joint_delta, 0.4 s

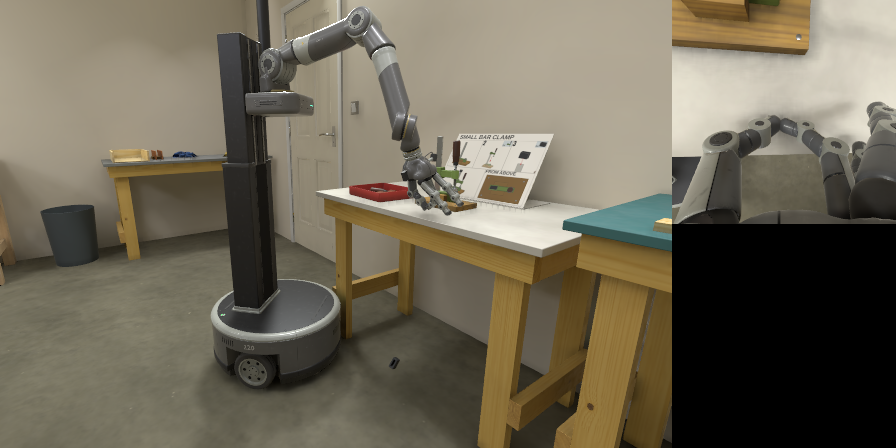R joints 15 71 -14 86 65 36 -52, 664 -194 793, 31 20 -93, 71 -70 8, 0, tips 0 -15 173, 30 111 167, 0 3 171, -30 112 167. Torso joints 908. Base. Camera 646 -1454 1043, -23 94 -25, 97 23 -1

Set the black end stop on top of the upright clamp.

R499497500502499500501500t500501503i500513490m500505506r500513490
